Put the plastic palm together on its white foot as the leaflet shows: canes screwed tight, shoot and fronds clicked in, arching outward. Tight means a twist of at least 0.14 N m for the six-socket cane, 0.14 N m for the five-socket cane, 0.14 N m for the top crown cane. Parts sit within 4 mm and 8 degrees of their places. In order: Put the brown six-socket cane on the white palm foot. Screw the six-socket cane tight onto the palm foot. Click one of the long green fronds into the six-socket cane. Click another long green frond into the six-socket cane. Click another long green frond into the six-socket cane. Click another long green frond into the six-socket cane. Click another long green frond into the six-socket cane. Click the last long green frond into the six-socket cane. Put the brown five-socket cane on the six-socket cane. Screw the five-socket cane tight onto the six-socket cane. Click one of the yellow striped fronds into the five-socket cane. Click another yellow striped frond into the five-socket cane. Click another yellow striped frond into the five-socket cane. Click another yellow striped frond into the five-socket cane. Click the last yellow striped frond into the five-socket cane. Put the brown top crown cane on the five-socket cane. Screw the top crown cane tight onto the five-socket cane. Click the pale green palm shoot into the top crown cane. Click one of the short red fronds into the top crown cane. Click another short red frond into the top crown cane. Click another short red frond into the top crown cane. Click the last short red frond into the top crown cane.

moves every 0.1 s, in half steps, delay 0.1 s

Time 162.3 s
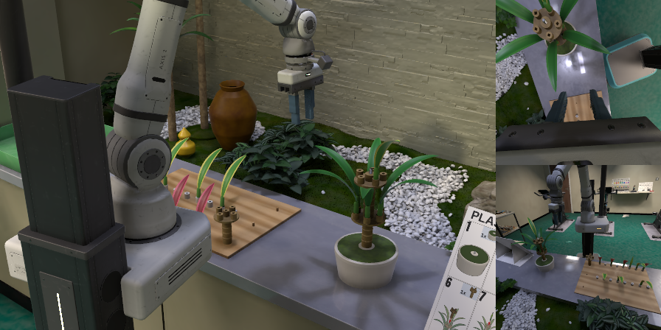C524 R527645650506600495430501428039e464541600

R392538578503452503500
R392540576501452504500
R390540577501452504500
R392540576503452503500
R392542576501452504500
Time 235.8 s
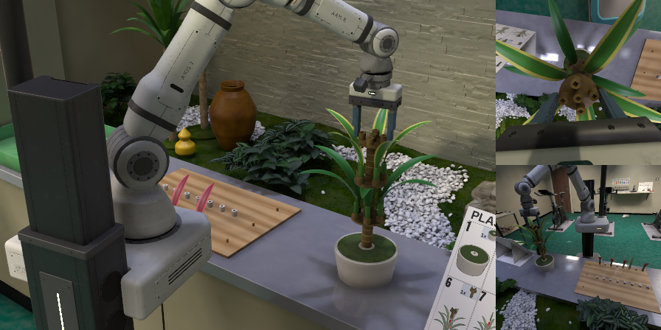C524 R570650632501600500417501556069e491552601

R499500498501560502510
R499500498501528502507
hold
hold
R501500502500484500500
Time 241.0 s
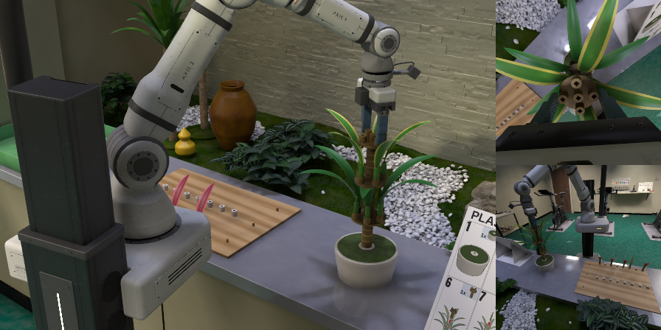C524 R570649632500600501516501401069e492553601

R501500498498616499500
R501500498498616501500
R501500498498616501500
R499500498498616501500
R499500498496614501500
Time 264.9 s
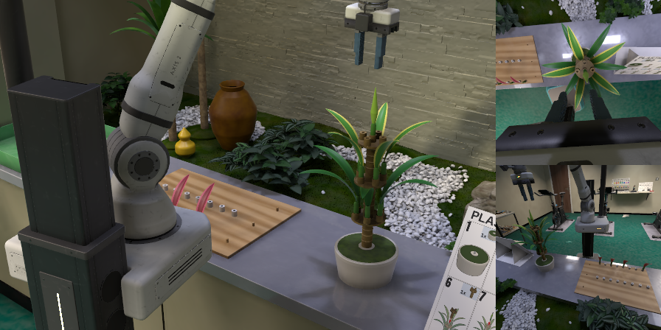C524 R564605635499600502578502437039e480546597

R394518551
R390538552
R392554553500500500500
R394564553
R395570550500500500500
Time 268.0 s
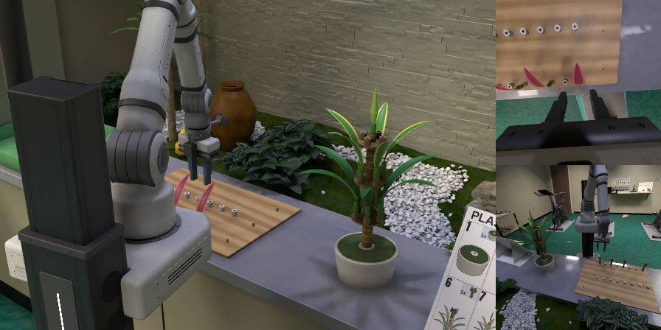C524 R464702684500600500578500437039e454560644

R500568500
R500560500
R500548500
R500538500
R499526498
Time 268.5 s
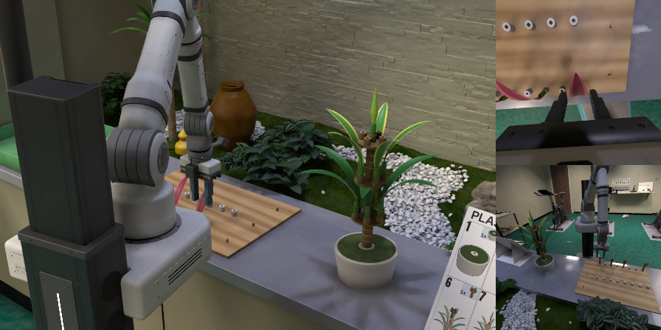C524 R464718684500600500578500437039e457571655

R499516498
R500508500
hold
hold
R500498500500502500461
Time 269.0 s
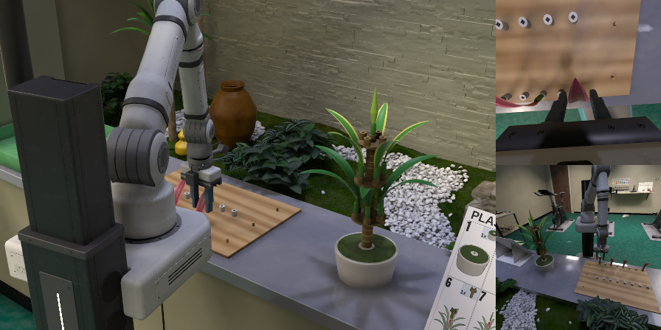C524 R464722684500600500578500437039e458575658

hold
R500500500500500500500
hold
hold
hold
R500482500
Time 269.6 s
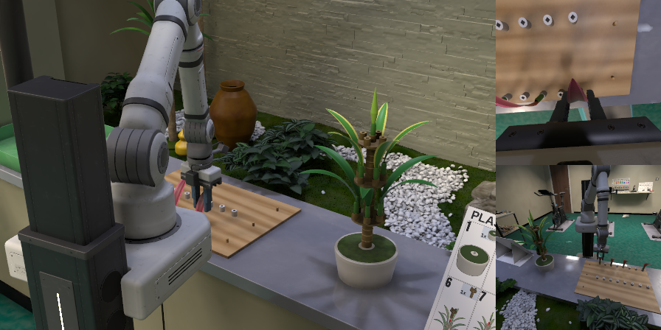C524 R464722684500600500577500437029e458574658

R502458499
R506424498500506500500
R514400498500512500500
R535384499500520500500
R556380500501526498500
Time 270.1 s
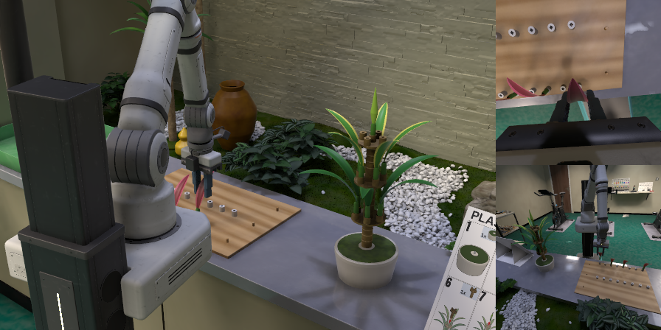C524 R465708684500600501575500433029e456564648

R572384498501530498500
R583390494499532498500
R593398490499534498500
R598404488501534498500
R602408485501536498500
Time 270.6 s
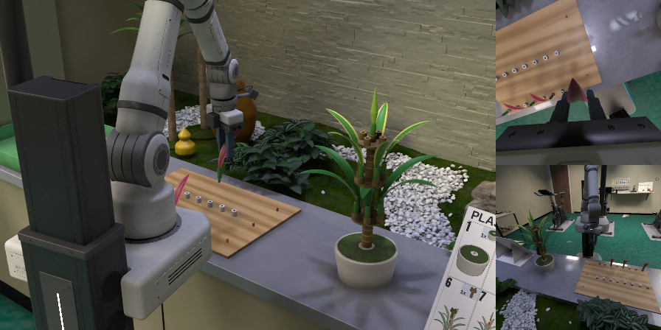C524 R484678683501600502554501416029e459549626

R607412482499538496500
R610416479499540496500
R609420475501540496500
R610422471501542496500
R613426466499542496500
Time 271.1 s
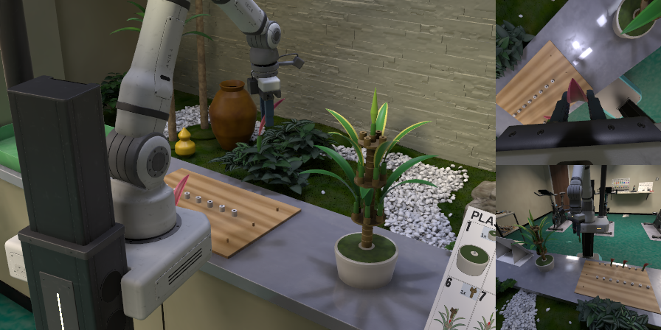C524 R512655678504600502522501402029e464545614

R614430463499540498500
R613434460499540498500
R614436453499540496500
R613438449499538496500
R613442443499538496500
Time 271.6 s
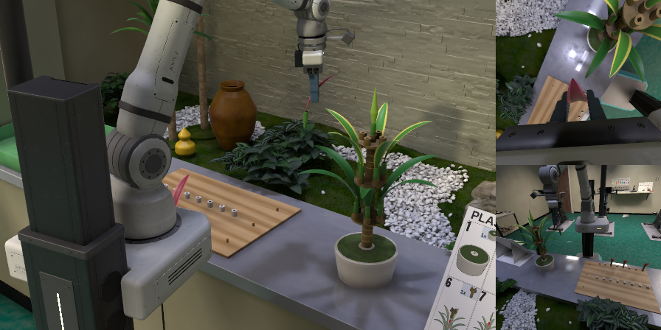C524 R542636667506600500485501401029e473546610

R611446435499536496500
R607454426499534496500
R603460419499534496500
R594472411497530497500
R578486405498526499500
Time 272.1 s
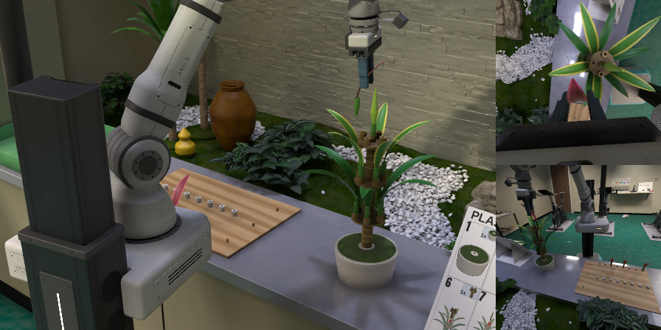C524 R571622649508600497453501412029e486551606

R551504410499522498500
R525516421499516498500
R504520445499510498500
R495518466498506499500
R494512485
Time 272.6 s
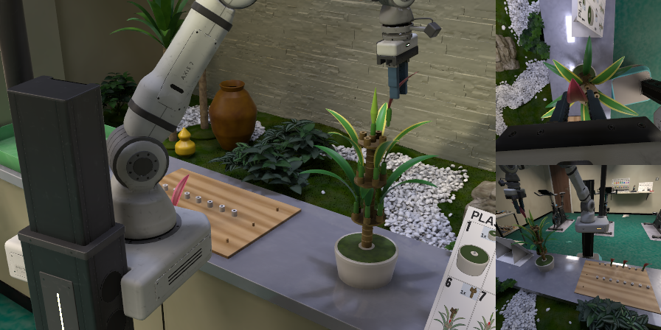C524 R583623628508600495438501421029e491552599

hold
hold
hold
R498500501
R493502498
R491502496
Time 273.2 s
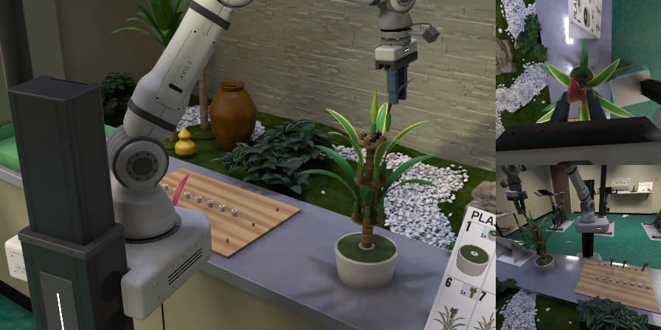C524 R582625626509599494438501422029e491551599

R490502494
R490506494
R493506496
R495506497
R498506499
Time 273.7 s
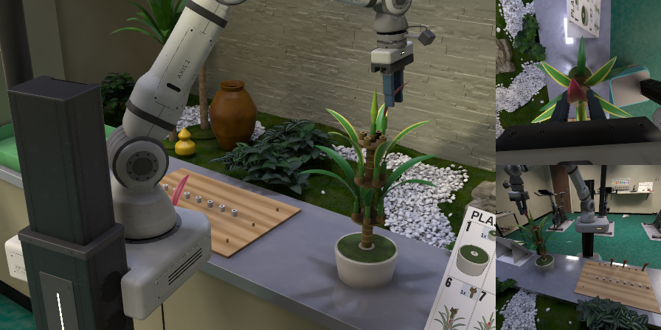C524 R579626625509599494438501422029e489550598

R498510501
R500510500
R500512500
R500512500
R500512500
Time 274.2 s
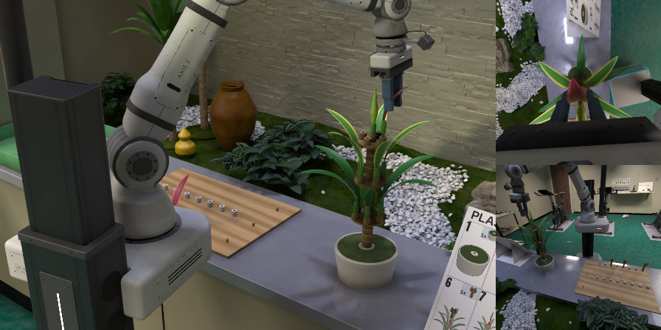C524 R579629625509599494438501422029e489550598

R500512500
R500512500
R500512500
R500512500
R500516500
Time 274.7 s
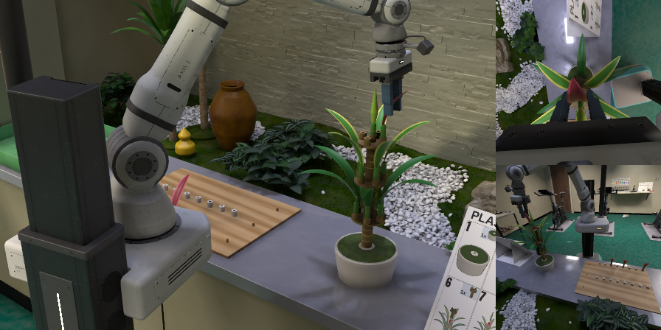C524 R579631625509599495438501422029e489550598

R500520500
R498526501
R499530502
R502502501500500500500
R501502502
R501502502501500502500
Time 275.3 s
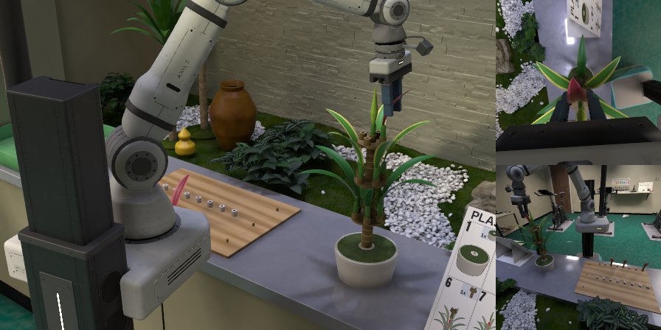C524 R579632625510599494438502422029e489550598

hold
hold
hold
R498496501
R498492501
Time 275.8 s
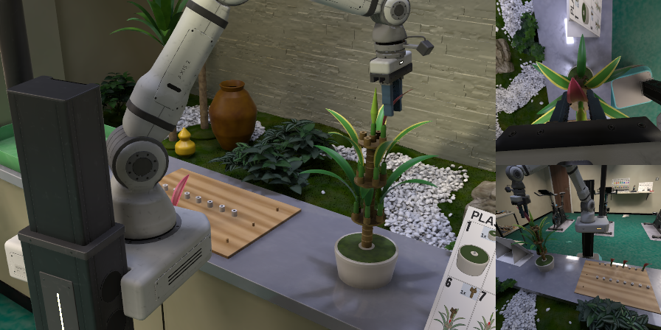C524 R579632625509599494438501422029e489550598

hold
hold
R500496500
R500500500
hold
hold
R500500500500500500517
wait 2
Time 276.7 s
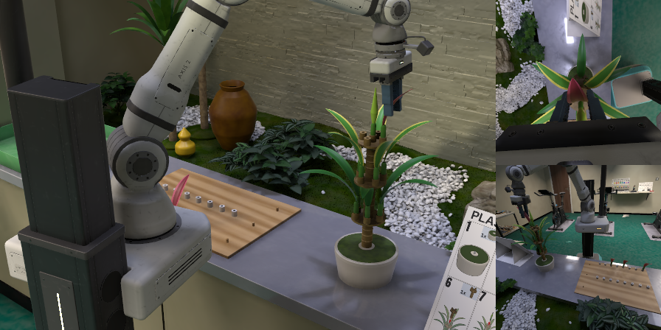C524 R579632625509599495437502422029e489550598

hold
hold
hold
R498490501
R498472501
R498444501500498500500
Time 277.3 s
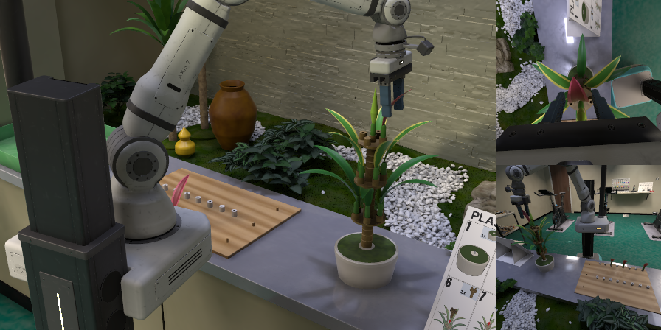C524 R579631625509599495437501422046e489550598

R495420503500494500500
R480416511501490502493
R459432523501488502500
R434462538501482502500
R408490551501478502500
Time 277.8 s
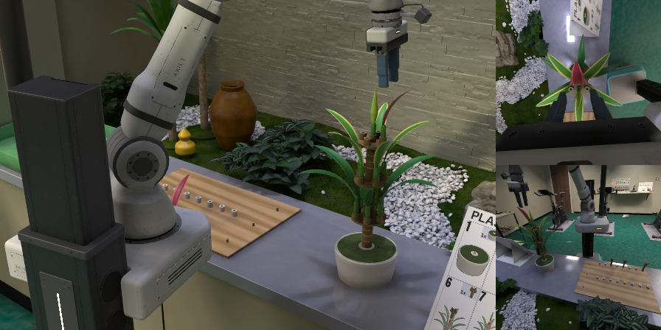C524 R575613628509600496443501418039e483547597

R392516560501474502500
R386536563501470502500
R388552563501466502500
R390560560501464504500
R392564560501464504500
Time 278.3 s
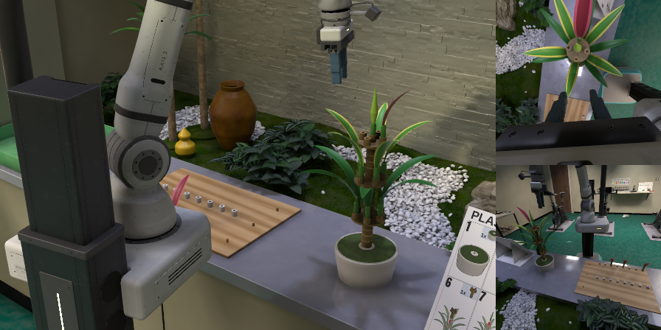C524 R548619643509600498465501406039e466540596

R394566559501464504500
R396568559501462504500
R397572558501460504500
R397574558501460504500
R399576556501460504500
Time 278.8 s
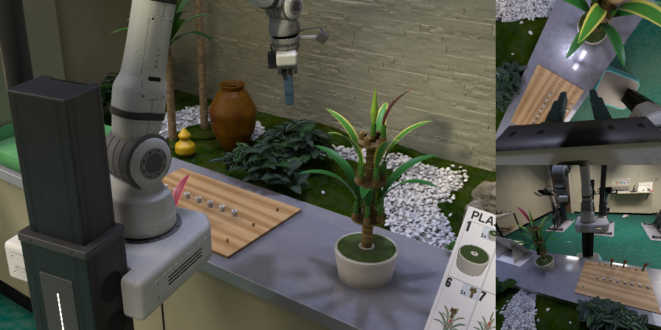C524 R520636659507600500499500400039e457539598

R399576556501460504500
R401578555499462504500
R401580555499462504500
R401582555501462504500
R403582557501462504500
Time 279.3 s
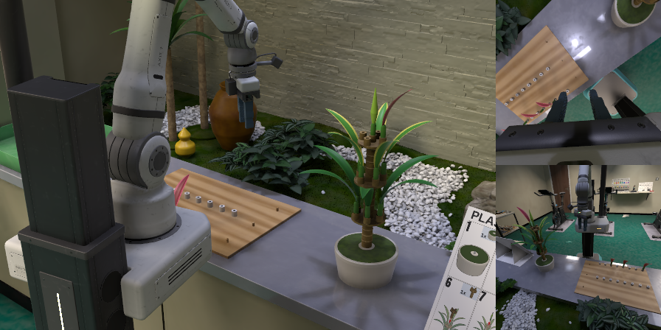C524 R493657673504600501534500406039e456541609

R403582555499464502500
R403584557499466502500
R403584555501466504500
R407584554501470504500
R411582553501472502500
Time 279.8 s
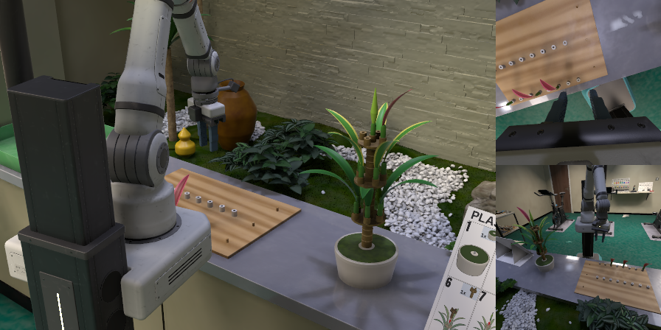C524 R467679687501600501562500422039e452549629

R420574548501476502500
R432562541501482502500
R450546530501488502500
R466532519501492502500
R480518511
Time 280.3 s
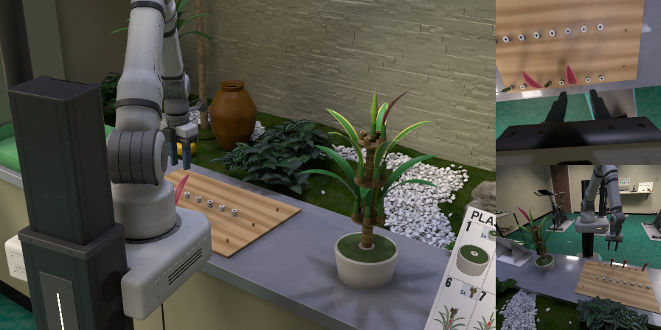C524 R448696698500600500576500435039e444561646

R491508506500498500500
R499502502
hold
hold
hold
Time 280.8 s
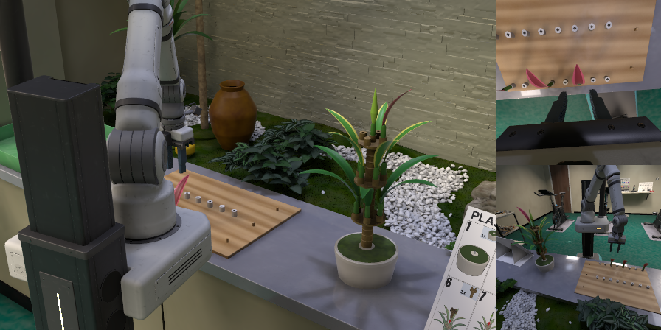C524 R445699700500600500578500437039e443563649

R500514500
R500530500
R500552500
R499566498
R499568498
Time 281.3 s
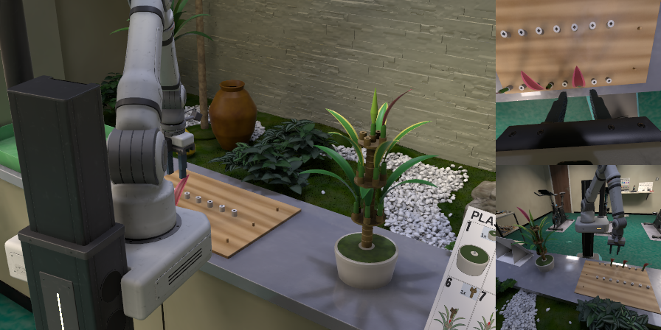C524 R445705700500600500578500437039e443566652

R500560500
R500548500
R500538500
R500526500
R500516500
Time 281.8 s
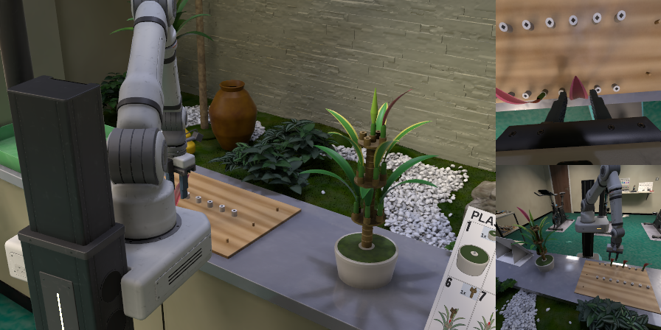C524 R445720700500600500578500437039e443576661

R500506500
hold
hold
R500500500500500500461
hold
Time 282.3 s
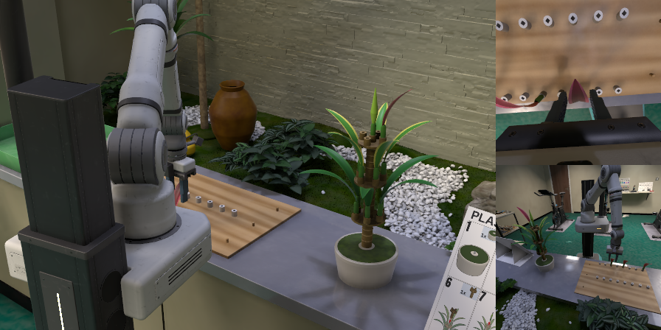C524 R445722700500600500578500437039e443578662

hold
hold
hold
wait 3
R500482500
R500458500500502500500
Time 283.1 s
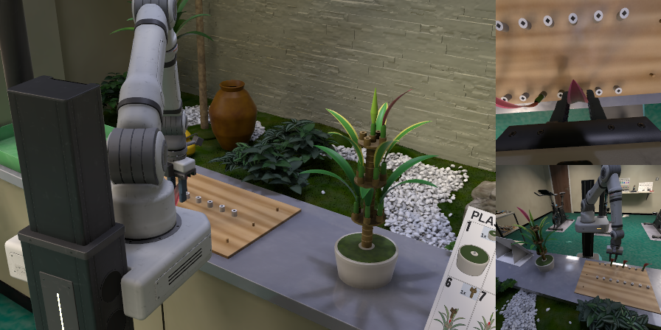C524 R445722700500600500578500437029e443578662

R507424494500512500500
R517400487500526500500
R539388475502542499500
R558388462499552498500
R572396452499560498500
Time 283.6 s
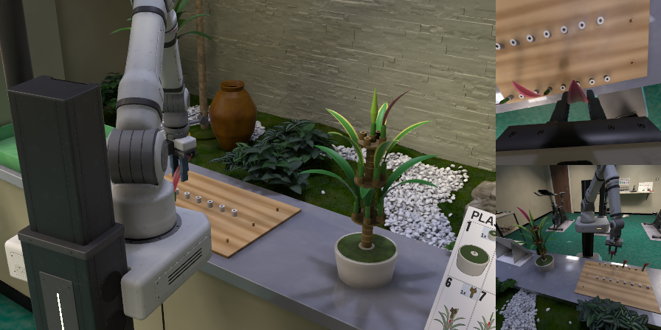C524 R449702697500600501565501424029e445563649

R579404448499564498500
R587412444499568498500
R590418441499572496500
R591424439499576496500
R593426438499576496500
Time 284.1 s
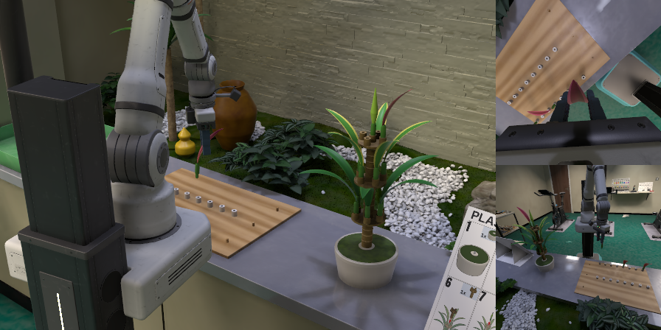C524 R470677683502600501512501401029e453547625

R595430438497578497500
R595432438497580497500
R597436437497580497500
R597438437497580497500
R599440435495580497500
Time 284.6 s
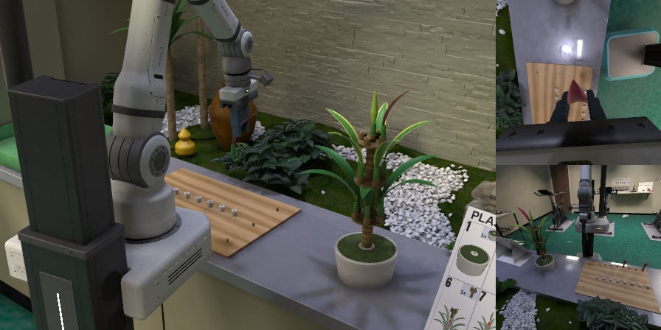C524 R495658667503600498444500417029e456540607

R599440435495580497500
R600442434495580497500
R600444434495578497500
R602446434495576497500
R602448432496574499500
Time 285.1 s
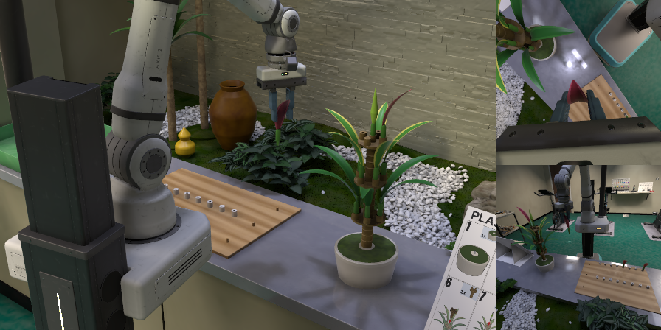C524 R520643649501600494403500475029e460539598

R606448431496572499500
R606450431496568499500
R606456431496562499500
R600460434498556499500
R588470443498544501500
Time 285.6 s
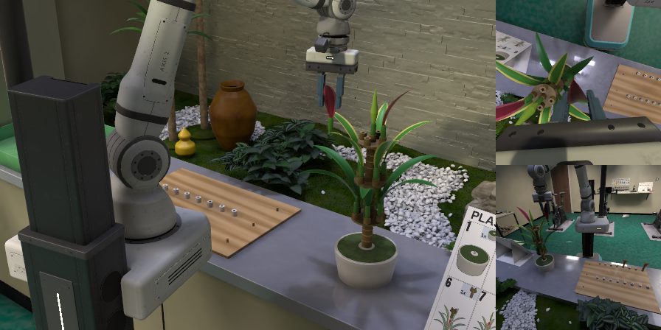C524 R547629631496600492407500537029e471542596

R573478454498534501500
R551492468498522501500
R534500479498514499500
R516504490
hold
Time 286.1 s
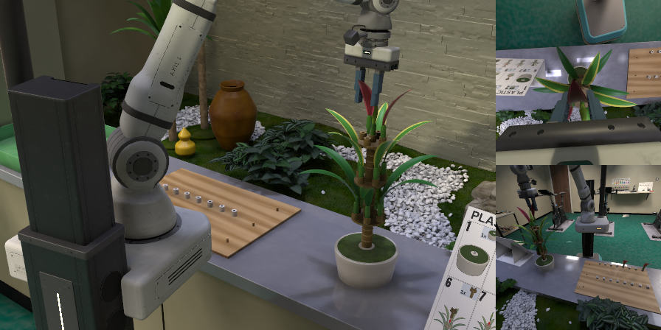C524 R564624620493599492422500562029e482546595

hold
hold
hold
R497500505
R496502507
R494504510
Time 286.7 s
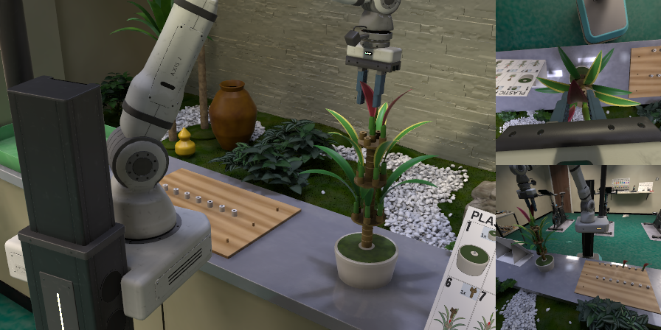C524 R564625620494599491422500563029e482546595

R496504509500498500500
R496504509
R498504507
R497504505
R499506502
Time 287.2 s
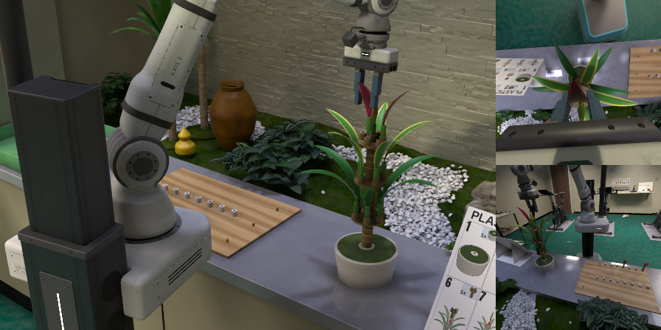C524 R563626623494599491421501562029e482546596

R499506502
R498508501
R500510500
R499512498
R500512500
